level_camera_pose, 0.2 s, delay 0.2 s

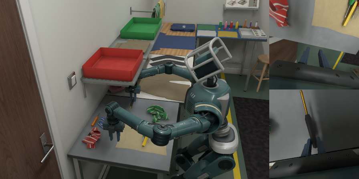R -37 1051 1626, -1 100 0, -98 -1 21, 18. L -135 946 1064, 1 100 0, 97 0 -23, 30. Base. Camera 1095, -1 51 86, 100 3 0
R491763657499600500402499521018 L466737516501600500597500477030 B500500500

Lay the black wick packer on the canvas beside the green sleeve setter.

R501762639499600499402499522014
